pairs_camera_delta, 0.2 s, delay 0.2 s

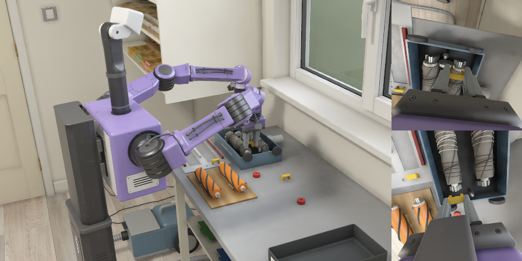R 220 52 2020, 1 84 55, 95 -19 27, 31. L 209 -46 2250, 6 92 40, 95 -18 27, 31. Base. Camera 964, -6 -92 -40

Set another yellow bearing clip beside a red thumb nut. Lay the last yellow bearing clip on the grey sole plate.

R: position x=+32 y=+32 z=-106 rotation rx=-0.1 ry=-0.1 rz=+0.1 grip=-12 | L: position x=-76 y=+26 z=-82 rotation rx=-0.1 ry=+0.0 rz=+0.1 grip=-12 | base forward=+0 left=+0 turn_left=+0.0
